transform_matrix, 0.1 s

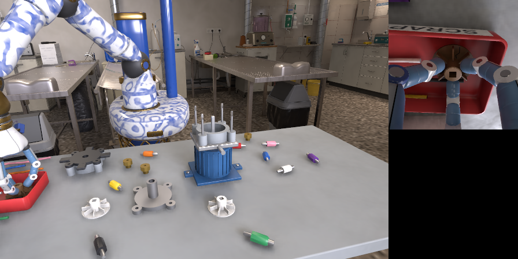R 481 -321 830, 0 0 -100, 52 86 0, 23, tips 0 -21 146, 16 9 146, -16 9 146. Base. Camera 1085 -8 1160, -91 21 -36, 23 97 -3
matrix: -0.856 0.517 -0.004 0.481 0.517 0.856 0.000 -0.321 0.003 -0.002 -1.000 0.830; gripper: 0.023; thumb: 0.000 -0.021 0.146; index: 0.016 0.009 0.146; middle: -0.016 0.009 0.146
base: 0.000 0.000 0.000

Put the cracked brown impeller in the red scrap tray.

matrix: -0.856 0.517 -0.004 0.481 0.517 0.856 0.000 -0.321 0.003 -0.002 -1.000 0.834; gripper: 0.026; index: 0.017 0.010 0.146; middle: -0.019 0.010 0.146
